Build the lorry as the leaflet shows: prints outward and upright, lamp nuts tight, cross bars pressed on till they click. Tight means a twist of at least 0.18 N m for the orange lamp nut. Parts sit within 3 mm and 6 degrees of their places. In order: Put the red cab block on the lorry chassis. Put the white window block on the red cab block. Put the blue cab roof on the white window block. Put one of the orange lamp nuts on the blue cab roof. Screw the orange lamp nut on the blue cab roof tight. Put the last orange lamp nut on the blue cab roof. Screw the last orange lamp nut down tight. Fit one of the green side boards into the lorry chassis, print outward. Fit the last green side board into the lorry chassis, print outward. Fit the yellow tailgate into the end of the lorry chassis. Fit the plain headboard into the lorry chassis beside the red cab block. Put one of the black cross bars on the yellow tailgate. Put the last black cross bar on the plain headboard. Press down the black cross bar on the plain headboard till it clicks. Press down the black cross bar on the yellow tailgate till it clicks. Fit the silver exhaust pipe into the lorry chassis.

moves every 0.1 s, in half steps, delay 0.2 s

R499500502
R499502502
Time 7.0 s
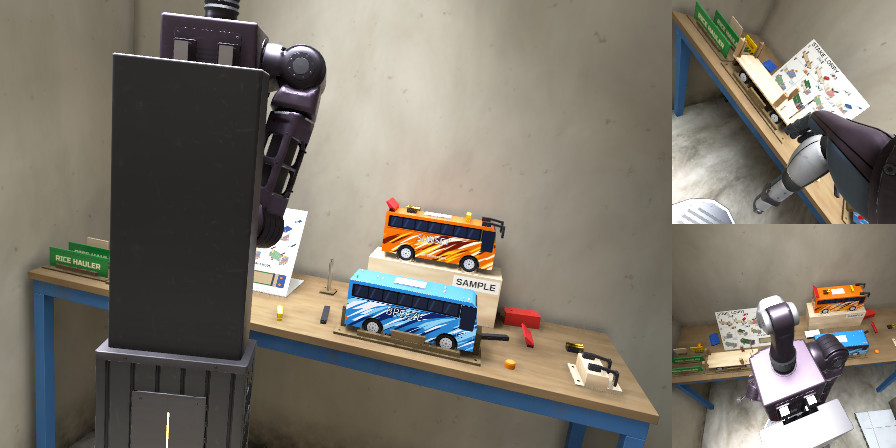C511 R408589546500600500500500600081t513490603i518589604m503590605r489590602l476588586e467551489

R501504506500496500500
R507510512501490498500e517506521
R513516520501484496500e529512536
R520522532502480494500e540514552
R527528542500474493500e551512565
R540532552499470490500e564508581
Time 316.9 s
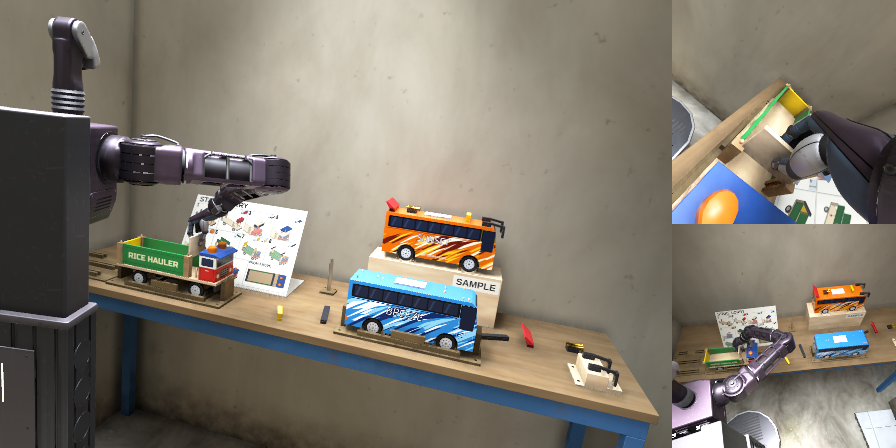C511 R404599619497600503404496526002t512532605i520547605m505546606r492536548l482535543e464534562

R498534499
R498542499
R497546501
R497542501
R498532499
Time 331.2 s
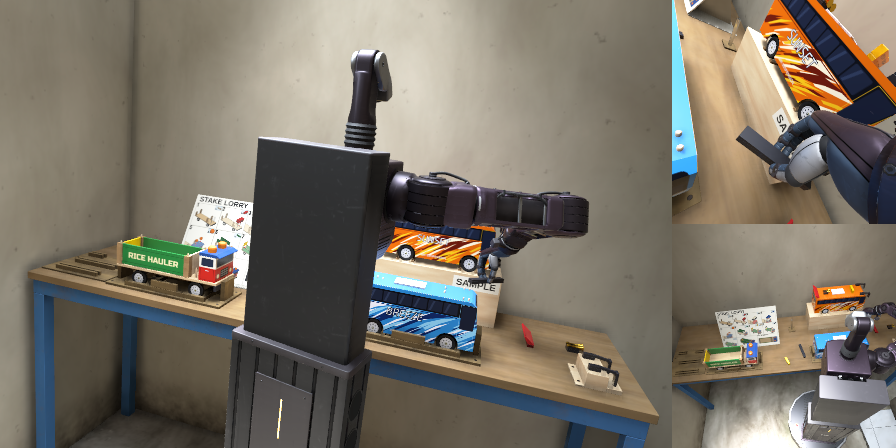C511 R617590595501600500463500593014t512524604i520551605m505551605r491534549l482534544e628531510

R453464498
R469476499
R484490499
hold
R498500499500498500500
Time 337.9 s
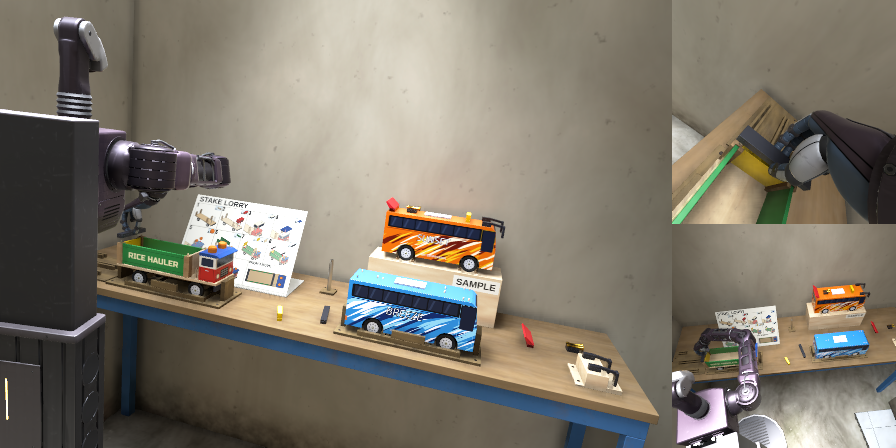C511 R346600635499600500404500530014t512524605i520551605m505551605r491535548l482535544e420540590

R502508497502500494500
R499508497501498496500
hold
R497504498
R497504498
R496504499
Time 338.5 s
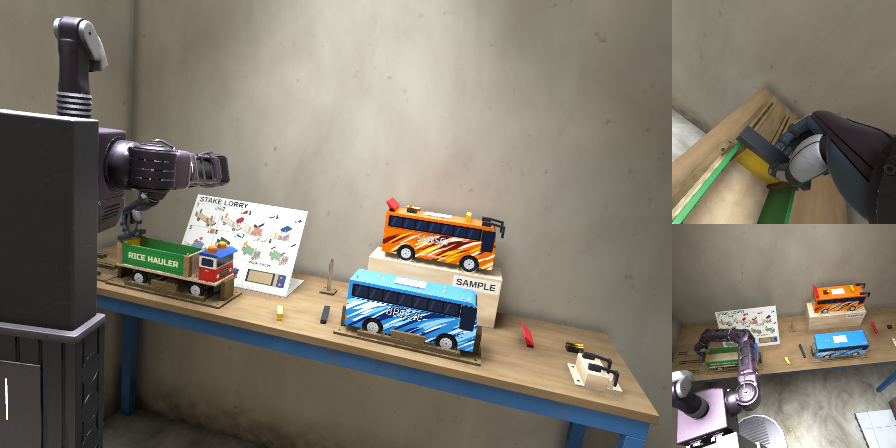C511 R347601635502600500404502529014t512524605i520551605m505551605r491535548l482535544e419539590

R496504499
R497504498
R499504497
R499504497
R498504499
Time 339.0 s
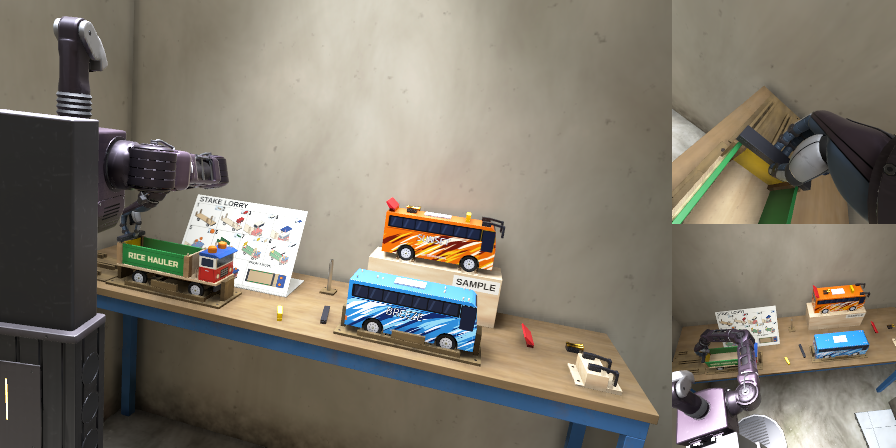C511 R346602635502600500404502529014t512524605i520551605m505551605r491535548l482535544e418540590

R498502499
hold
hold
Rt500504499i499498500m500499500
Rt500499500i500499500m500499500
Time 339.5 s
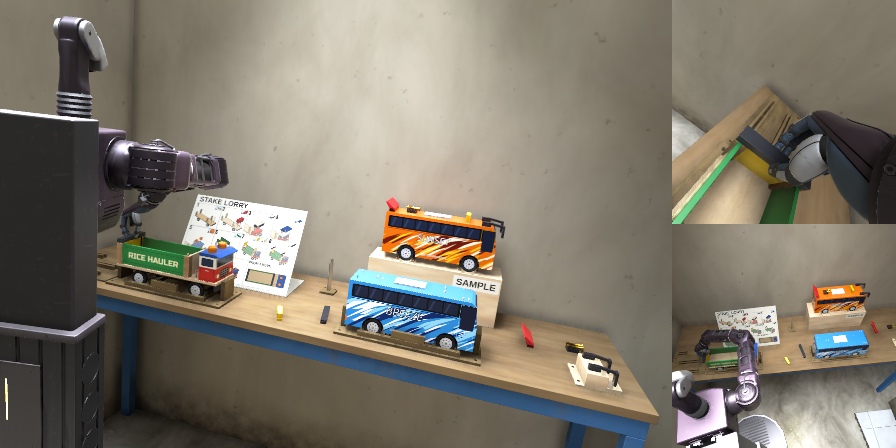C511 R346603635502600500404502529014t512524605i520551605m505551605r491535548l482535544e418541590

Rt500498500i500502500m500502500
Rt500496500i500504500m500504500
Rt500492499i500511499m500510499r500500501l500500501
Rt500494500i500509500l500498502
Rm500506500r500499505l500499502
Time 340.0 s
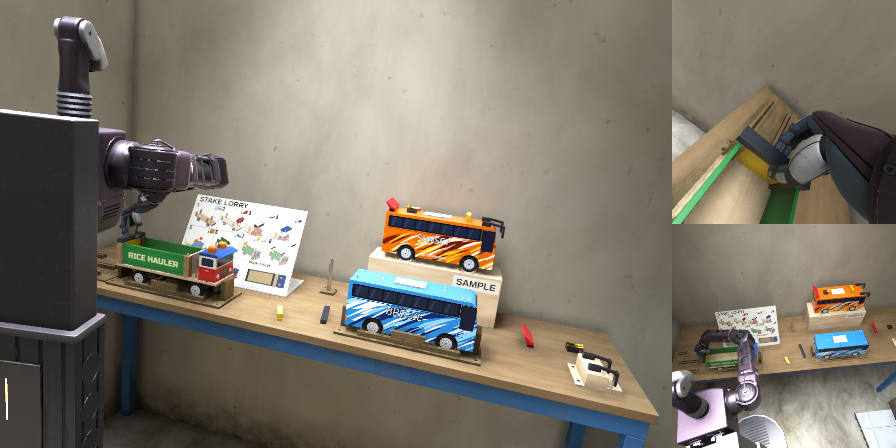C511 R346603635502600500404502529023t512520605i520556606m505556605r491535548l482535544e418541590

Rt501500500l501498503
R498494496
R498484496r500500502l501499502
R499470497r500500502
R498456499l500500501
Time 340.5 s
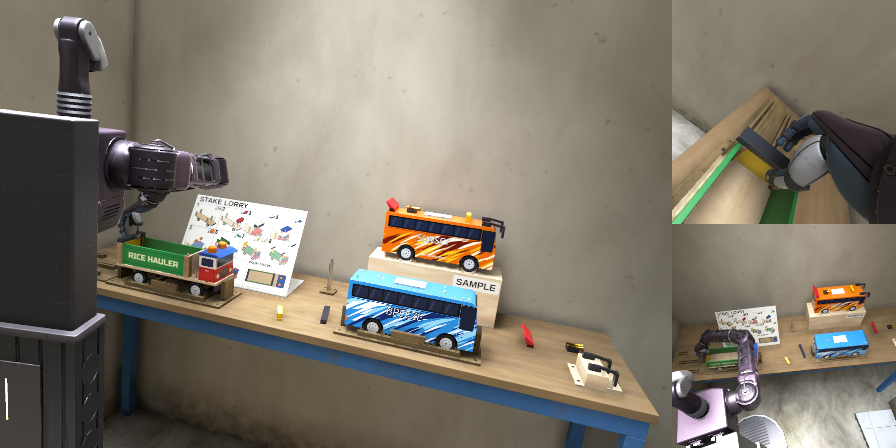C511 R346601635502600500404502529032t513517604i520562606m505562605r492534554l482532548e418540590

R498454499l500500501
R498466499r500500501l500500501
R499480497l500500501
hold
hold
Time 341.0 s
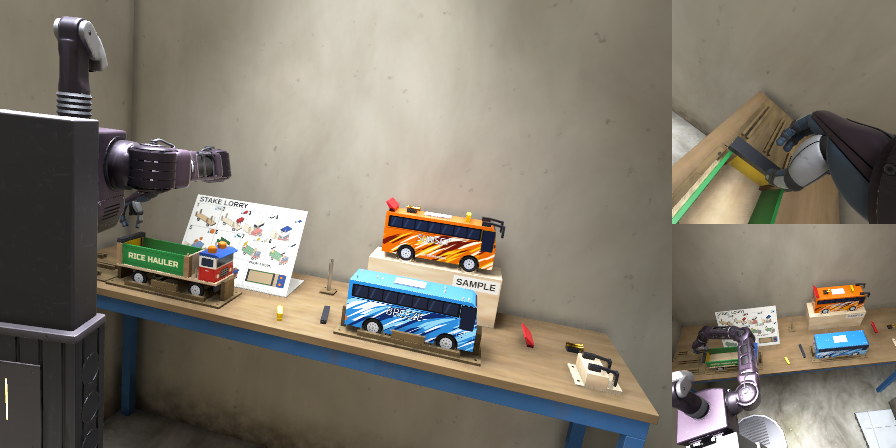C511 R347593635502600500404502529032t513517604i520562606m505562605r492534555l482532550e420535590

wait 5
R497500498
hold
hold
hold
R512494496500508500500t500496500i500504500m500504500
R530490494500516500500e532474495
R562480490500532500500e559454486
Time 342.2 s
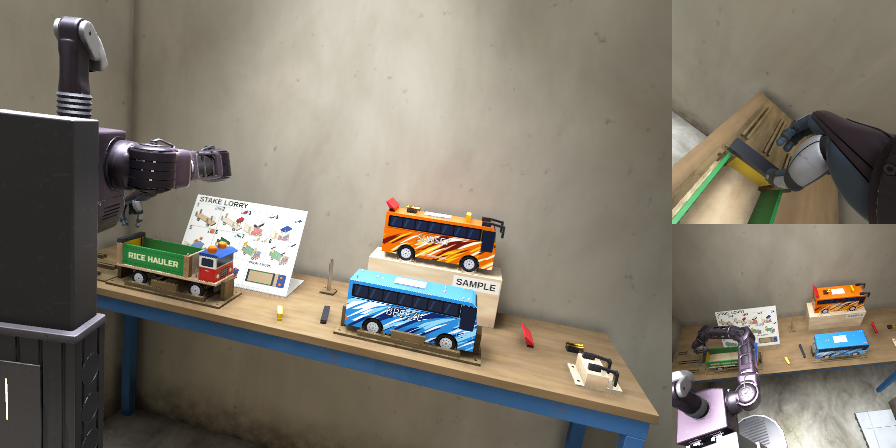C511 R347593635502600500405502530033t513517604i520562606m505563605r492534555l482532550e421535590

R587474488500544500500e579440475
R607470487500554500500
R620472485500560500500
R621476487500562500500
R623480488500564500500
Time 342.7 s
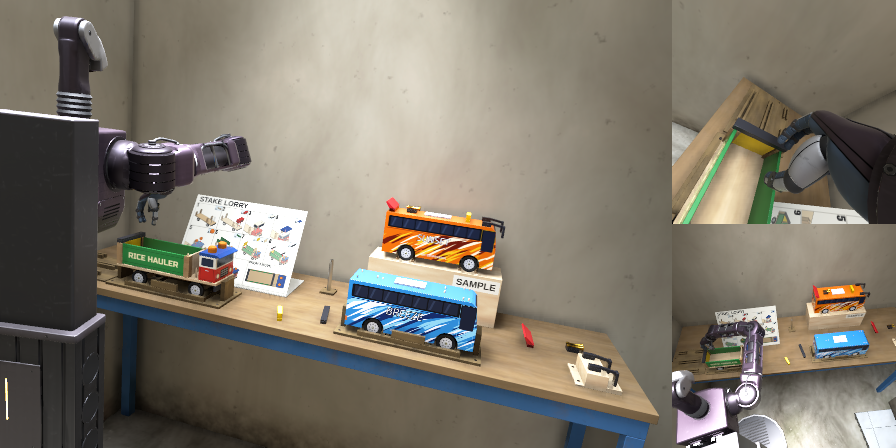C511 R366588632502600500420501560040t513513604i520566606m505566605r492534555l482532550e440521583

R623486488498562499500e579486442
R625490489498562499500e573494440
R625496489498564499500e570502438
R625502489500564500500e560510441
R626508487500562500500e557514439
